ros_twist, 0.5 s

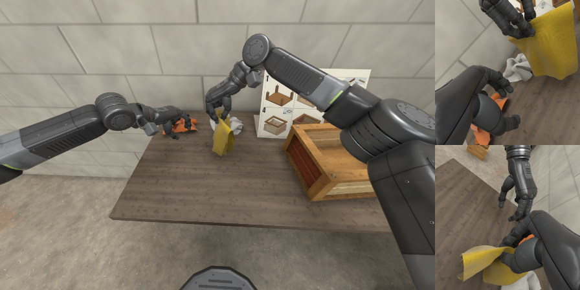R 578 27 177, 0 0 -100, 4 100 0, 0, tips 12 34 124, 20 49 125, 5 49 125, -10 43 56, -22 42 51. L 575 161 122, 24 -18 -95, -76 57 -30, 40, tips 15 -19 124, 24 -74 125, 6 -74 125, -10 -40 66, -21 -39 59. Base. Head 3 35. Camera 164 6 467, 71 4 -71, 5 -100 -1

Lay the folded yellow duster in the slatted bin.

right_twist: {linear: {x: -0.016, y: -0.028, z: 0.058}, angular: {x: 0.00, y: 0.00, z: 0.00}}
right_gripper: {position: 0.000}
right_thumb: {thumb_x: 0.000, thumb_y: 0.000, thumb_z: 0.000}
right_index: {index_x: 0.000, index_y: 0.000, index_z: 0.000}
right_middle: {middle_x: 0.000, middle_y: 0.000, middle_z: 0.000}
right_ring: {ring_x: 0.000, ring_y: 0.000, ring_z: 0.000}
right_little: {little_x: 0.000, little_y: 0.000, little_z: 0.000}
left_twist: {linear: {x: 0.000, y: 0.000, z: 0.000}, angular: {x: 0.00, y: 0.00, z: 0.00}}
left_gripper: {position: 0.040}
left_thumb: {thumb_x: 0.000, thumb_y: 0.000, thumb_z: 0.000}
left_index: {index_x: 0.000, index_y: 0.000, index_z: 0.000}
left_middle: {middle_x: 0.000, middle_y: 0.000, middle_z: 0.000}
left_ring: {ring_x: 0.000, ring_y: 0.000, ring_z: 0.000}
left_little: {little_x: 0.000, little_y: 0.000, little_z: 0.000}
cmd_vel: {linear: {x: 0.000, y: 0.000}, angular: {z: 0.000}}
head: {pan: 0.00, tilt: 0.00}
